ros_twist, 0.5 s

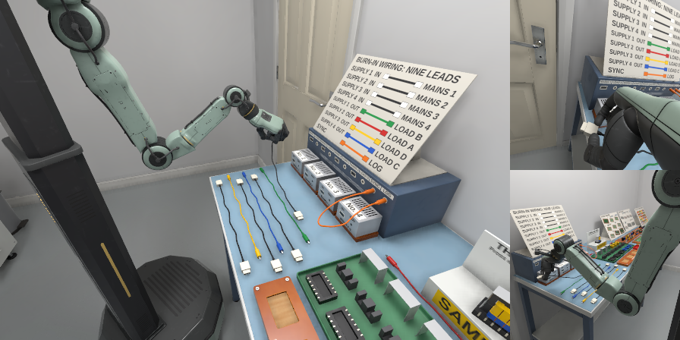R 558 -280 104, 32 12 -94, 38 -92 1, 7, tips 22 37 129, 24 74 131, 8 54 75, -13 51 67. Base. Camera -209 -826 547, 64 55 -53, 63 -77 -4

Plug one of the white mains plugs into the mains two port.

twist: {linear: {x: -0.040, y: -0.108, z: 0.089}, angular: {x: 0.01, y: -0.01, z: -0.70}}
gripper: {position: 0.000}
thumb: {thumb_x: 0.000, thumb_y: 0.000, thumb_z: 0.000}
index: {index_x: 0.000, index_y: 0.000, index_z: 0.000}
middle: {middle_x: 0.000, middle_y: 0.000, middle_z: 0.000}
ring: {ring_x: 0.000, ring_y: 0.000, ring_z: 0.000}
cmd_vel: {linear: {x: 0.000, y: 0.000}, angular: {z: 0.000}}
